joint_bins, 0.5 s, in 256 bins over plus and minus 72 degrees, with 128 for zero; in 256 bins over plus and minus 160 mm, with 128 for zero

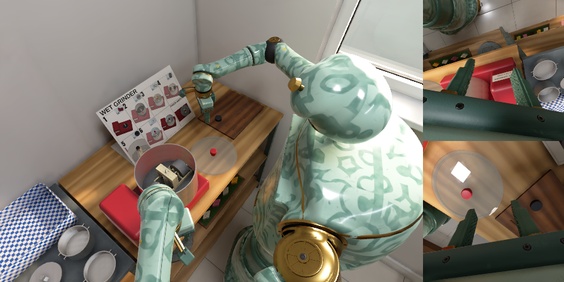R joints 83 57 -92 100 -127 98 -24, 452 -314 196, -1 0 -100, 61 -80 -1, 54. L joints 70 58 -56 134 144 -139 78, 325 241 311, 0 1 -100, 75 66 1, 58. Torso joints 447. Base. Camera 165 385 968, 21 -58 -78, -94 -34 0

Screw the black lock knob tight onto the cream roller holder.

117 140 123 108 139 105 68 133 128 128 128 128 128 128 128 134 128 128 128 128
